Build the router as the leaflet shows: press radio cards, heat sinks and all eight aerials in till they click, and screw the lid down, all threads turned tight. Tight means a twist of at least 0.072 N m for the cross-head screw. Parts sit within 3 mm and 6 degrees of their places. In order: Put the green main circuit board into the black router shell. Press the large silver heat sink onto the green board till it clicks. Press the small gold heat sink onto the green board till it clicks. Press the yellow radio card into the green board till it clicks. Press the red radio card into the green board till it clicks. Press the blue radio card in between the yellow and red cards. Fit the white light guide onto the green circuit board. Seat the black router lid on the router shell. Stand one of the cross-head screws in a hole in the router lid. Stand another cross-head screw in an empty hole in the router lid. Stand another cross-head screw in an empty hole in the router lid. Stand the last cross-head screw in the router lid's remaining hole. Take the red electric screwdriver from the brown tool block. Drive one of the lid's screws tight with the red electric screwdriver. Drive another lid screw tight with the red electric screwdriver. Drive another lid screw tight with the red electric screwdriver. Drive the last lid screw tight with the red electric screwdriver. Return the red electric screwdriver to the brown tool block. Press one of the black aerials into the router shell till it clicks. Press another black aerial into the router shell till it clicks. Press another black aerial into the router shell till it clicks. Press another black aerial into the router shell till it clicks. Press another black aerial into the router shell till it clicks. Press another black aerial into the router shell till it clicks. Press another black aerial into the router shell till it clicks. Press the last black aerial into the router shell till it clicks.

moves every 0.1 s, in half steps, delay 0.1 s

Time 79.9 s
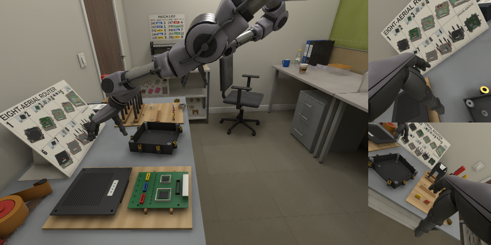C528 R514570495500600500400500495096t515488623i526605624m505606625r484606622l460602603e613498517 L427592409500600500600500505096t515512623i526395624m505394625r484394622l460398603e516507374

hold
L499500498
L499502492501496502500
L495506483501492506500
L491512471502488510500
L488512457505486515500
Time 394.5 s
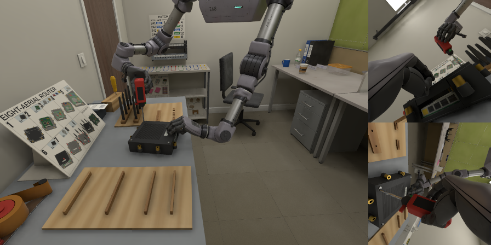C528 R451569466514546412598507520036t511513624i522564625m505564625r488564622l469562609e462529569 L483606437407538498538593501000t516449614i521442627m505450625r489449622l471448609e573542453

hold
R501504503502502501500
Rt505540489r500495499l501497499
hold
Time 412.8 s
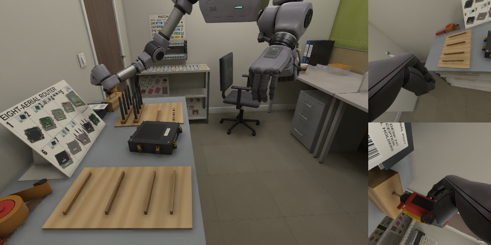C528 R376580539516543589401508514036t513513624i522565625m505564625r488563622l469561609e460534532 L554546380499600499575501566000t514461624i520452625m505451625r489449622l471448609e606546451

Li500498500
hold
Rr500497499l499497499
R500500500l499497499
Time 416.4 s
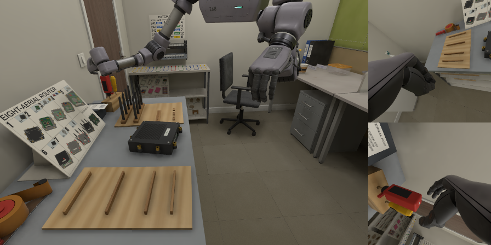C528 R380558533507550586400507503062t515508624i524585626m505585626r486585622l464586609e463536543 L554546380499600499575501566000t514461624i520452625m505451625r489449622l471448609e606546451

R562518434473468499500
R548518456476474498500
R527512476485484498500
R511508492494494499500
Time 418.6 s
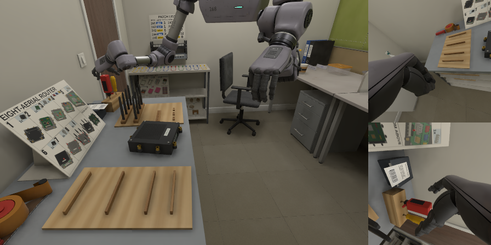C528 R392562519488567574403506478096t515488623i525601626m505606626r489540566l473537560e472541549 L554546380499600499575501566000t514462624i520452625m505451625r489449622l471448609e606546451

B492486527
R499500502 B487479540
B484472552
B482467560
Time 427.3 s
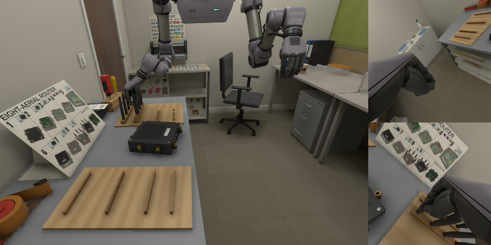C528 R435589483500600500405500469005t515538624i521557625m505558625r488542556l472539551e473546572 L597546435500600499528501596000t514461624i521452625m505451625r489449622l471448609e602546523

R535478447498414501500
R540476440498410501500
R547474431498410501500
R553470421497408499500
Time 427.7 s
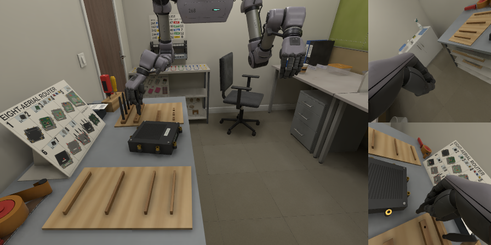C528 R444584470498600500444499417005t515538624i521557625m505558625r488542556l472539551e472546570 L597546435500600499528501596000t514461624i521452625m505451625r489449622l471448609e602546523

R560472413499408498500
R567476409499408498500
R574480405498408496500
R576484405498408496500 Li500498500
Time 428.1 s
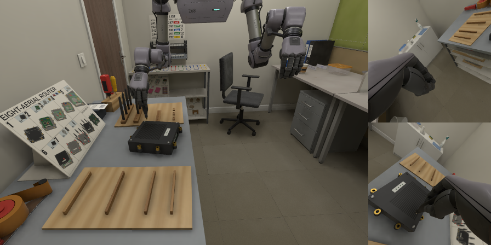C528 R459579450499600499511499401005t515538624i521557625m505558625r488542556l472539551e468550552 L597546435500600499528501596000t514461624i521452625m505451625r489449622l471448609e602546523

R579490407498408496500
R580498412498408496500
R577508420498410496500
R574516426499410498500
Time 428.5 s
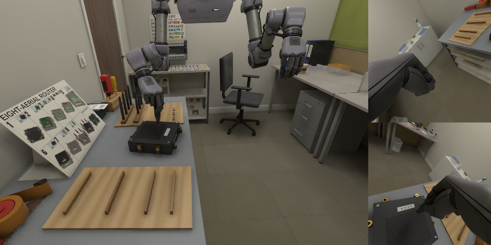C528 R476579431501600498572498431005t515538624i521557625m505558625r488542556l472539551e469547524 L597546435500600499528501596000t514461624i521452625m505451625r489449622l471448609e602546523

R567522439501414497500
R555526454500424496500
R535530472499444498500
R517526489499470498500
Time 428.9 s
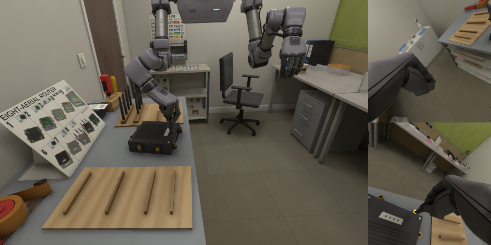C528 R488585420503600499598497480005t515538624i521557625m505558625r488542556l472539551e474538501 L597546435500600499528501596000t514461624i521452625m505451625r489449622l471448609e602546523

R507516496499486498500
hold
hold
hold
R500516500501502502500
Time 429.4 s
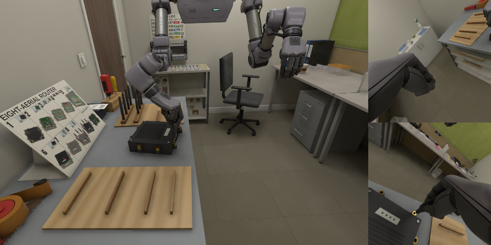C528 R489587420504600499599496486005t515538624i521557625m505558625r488542556l472539551e474536499 L597546435500600499528501596000t514461624i521452625m505451625r489449622l471448609e602546523

R500528500501504502500
R501528502
R499524503
R499520503
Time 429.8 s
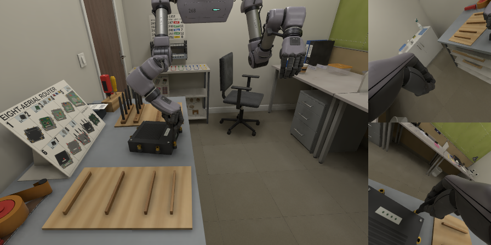C528 R489592420503600500599497485005t515538624i521557625m505558625r488542556l472539551e474537499 L597546435500600499528501596000t514461624i521452625m505451625r489449622l471448609e602546523

R498518505
R499520510t506532484i498481491m500483491r500501500l500501500
R496524514
R496524514t505533483i499482492m500484492
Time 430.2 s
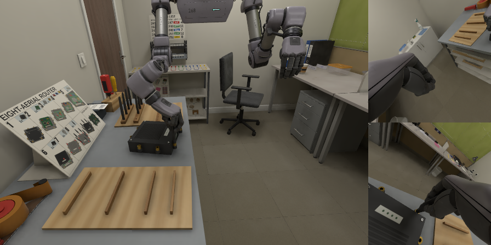C528 R489594420504600499599496485004t515538624i521557625m505558624r488543556l472540551e474537500 L597546435500600499528501596000t514461624i521452625m505451625r489449622l471448609e602546523

hold
hold
R498510505
R500502500t504525488i499486494m500487494
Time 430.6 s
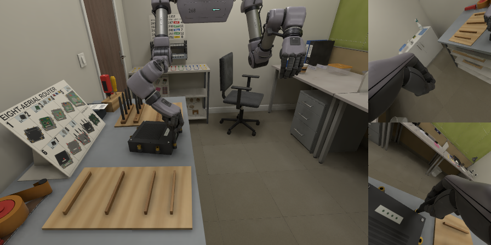C528 R489594420504600499599496485005t514539623i521558625m505558625r488543556l472540551e474537500 L597546435500600499528501596000t514461624i521452625m505451625r489449622l471448609e602546523

R500500500t501509497i500495498m500495498
Rt500499500i500501500m500500499
Rm500501500
Ri500501500
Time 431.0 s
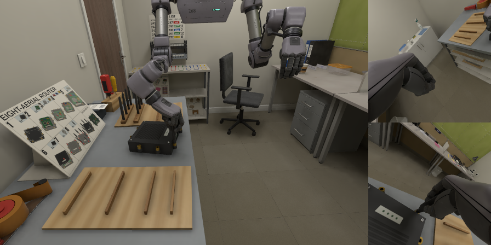C528 R489594420503600499599497485009t514536624i522560625m505560625r488543556l472540551e474537499 L597546435500600499528501596000t514461624i521452625m505451625r489449622l471448609e602546523

Rt500500499m500501500
Rt500498500i500502500m500502500
Rt500493500i501506500m500506500r500499503l500499502
Rt500492501m500506500r500499505l501498505
Rt501495501i500503500m500503500r500499505l501498506
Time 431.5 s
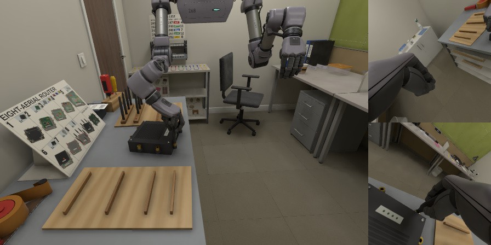C528 R489594420503600500599497485019t514531624i522565625m505565625r488542559l473539553e474537499 L597546435500600499528501596000t514461624i521452625m505451625r489449622l471448609e602546523

R500496500r500499505l500499505 Li500498500
R500478500i500499500m500499500r500499505l500500504
R500460500r500499504l500500502
R500448500
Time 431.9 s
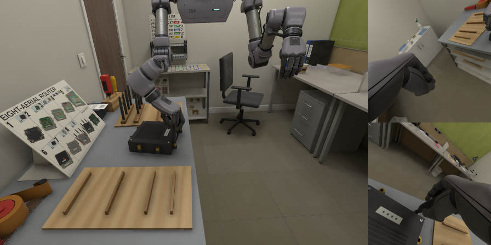C528 R489589420503600499599497485021t515529625i522565625m505565625r489541565l473538559e474537499 L597546435500600499528501596000t514461624i521452625m505451625r489449622l471448609e602546523

R500440500t500498500i500501500m500501500r500499501
R498434501502502499500
R497434506502510499500i500502500
R482434526500530500500t500496500i500504500m500504500l500500501
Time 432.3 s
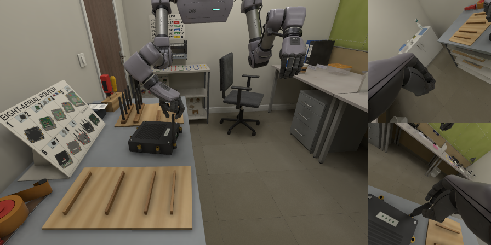C528 R488575421504600499598496481024t515527625i522566625m505566625r489540566l473538559e474537500 L597546435500600499528501596000t514461624i521452625m505451625r489449622l471448609e602546523

R468440549501552502500
R453458569503570501500i500503500
R445474580502582499500
R439488585500584500500
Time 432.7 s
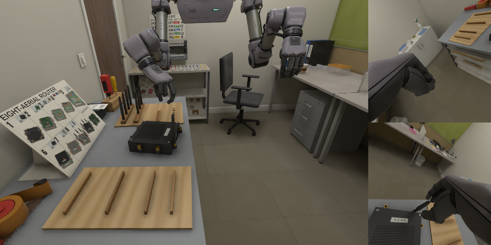C528 R479564434502600498577497436031t515524625i523570625m505570625r489540566l473538560e470547522 L597546435500600499528501596000t514461624i521452625m505451625r489449622l471448609e602546523

R435498585501586502500
R430506585503586501500
R429512588503586501500
R426520590501586502500
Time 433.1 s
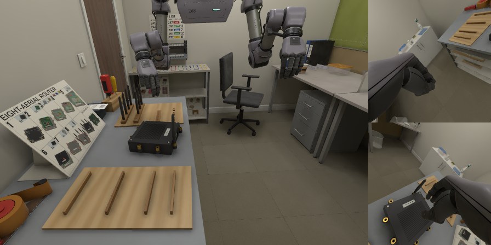C528 R464565453501600498523498403031t515524625i523570625m505570625r489540566l473538560e468550550 L596546435500600499528501596000t514461624i521452625m505451625r489449622l471448609e602546523

R427524587501586502500
R427528587501586502500
R428530586501586502500
R433528586502588504500
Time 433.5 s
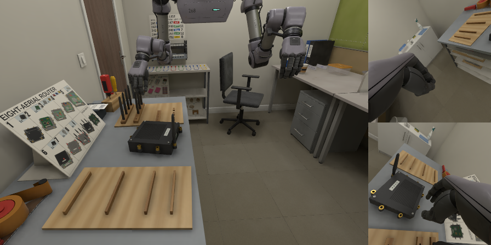C528 R448570473501600498458499409031t515524625i523570625m505570625r489540566l473538560e469545573 L597546435500600499528501596000t514461624i521452625m505451625r489449622l471448609e602546523

R439526585504586503500
R448522585503586501500
R454518588503586501500
R463514584504580503500
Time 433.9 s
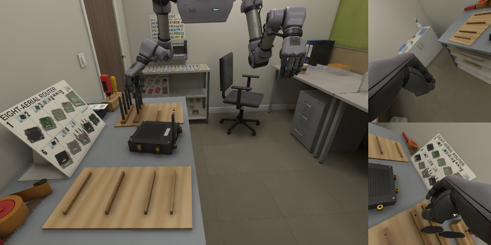C528 R436575492501600499412500453031t515524625i523570625m505570625r489540566l473538560e470541583 L597546435500600499528501596000t514461624i521452625m505451625r489449622l471448609e602546523

R468510579504572503500
R472506565501554502500 Li500498500
R478504548501534502500
R488504525503516501500
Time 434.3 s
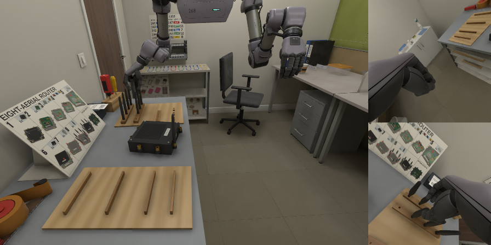C528 R430576506500600499400500493031t515524625i523570625m505570625r489540566l473538560e466538589 L596546435500600499528501596000t514461624i521452625m505451625r489449622l471448609e602546523

hold
hold
hold
R500516500
